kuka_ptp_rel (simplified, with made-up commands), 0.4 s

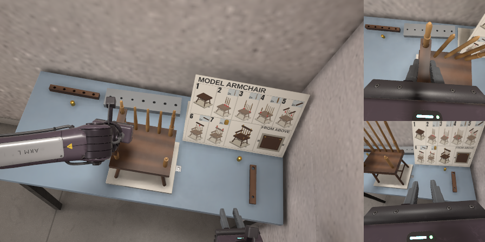R joints 98 88 -88 135 -47 -13 -71, 505 -217 315, 73 35 -59, 43 -90 0, 26. L joints 126 30 -125 98 -65 -6 -11, 624 188 284, 55 15 -82, 26 -97 -1, 24. Torso joints 665. Base. Camera 279 -71 1191, 44 9 -89, 39 -91 10

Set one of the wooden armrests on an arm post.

R: PTP_REL {A1 -0.11, A2 -0.04, A3 -0.11, A4 -0.04, A5 0.16, A6 -0.11, A7 -0.11}
L: PTP_REL {A1 -3.67, A2 0.51, A3 0.02, A4 0.30, A5 1.38, A6 -3.53, A7 0.13}
L: GRIP(0.4)
SET_torso({t1 0.8})
